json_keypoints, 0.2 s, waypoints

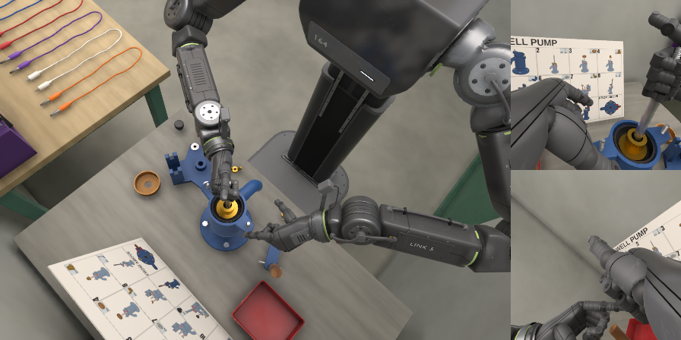R 438 46 338, -13 99 2, 99 13 1, 0, tips 55 80 66, 19 39 46, 4 37 43, -11 36 41, -24 32 46. L 433 84 269, -1 -74 -67, -100 1 0, 61, tips 13 11 103, 12 -89 104, 5 -36 62, -8 -33 56, -18 -33 50. Base. Camera 616 144 962, -34 -20 -92, -68 73 9
{"right": {"points": [453.9, -73.1, 335.6, 428.5, 44.6, 338.3, 448.3, 47.1, 338.6], "thumb": [54.7, 80.0, 66.3], "index": [19.5, 38.6, 46.3], "middle": [4.2, 36.6, 42.6], "ring": [-10.6, 35.8, 41.1], "little": [-23.8, 32.1, 46.1]}, "left": {"points": [434.0, 173.2, 349.0, 392.7, 84.3, 268.9, 473.3, 83.7, 268.6], "thumb": [13.1, 10.7, 103.0], "index": [12.5, -88.6, 103.9], "middle": [5.3, -36.3, 62.1], "ring": [-8.4, -33.3, 55.7], "little": [-17.6, -32.9, 49.6]}, "base": [0.0, 0.0, 0.000]}

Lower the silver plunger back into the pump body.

{"right": {"points": [453.4, -74.8, 352.2, 427.9, 42.9, 352.4, 447.7, 45.5, 352.4], "thumb": [53.7, 80.3, 66.6], "index": [19.7, 42.3, 46.8], "middle": [4.3, 41.0, 44.3], "ring": [-10.7, 37.9, 38.6], "little": [-23.8, 32.2, 43.9]}, "left": {"points": [433.1, 173.1, 349.4, 391.8, 84.2, 269.2, 472.6, 83.6, 269.1], "thumb": [13.2, 11.4, 103.1], "index": [12.5, -88.7, 104.1], "middle": [5.3, -36.3, 62.2], "little": [-17.8, -32.9, 49.6]}, "base": [-0.2, -0.1, 0.000]}
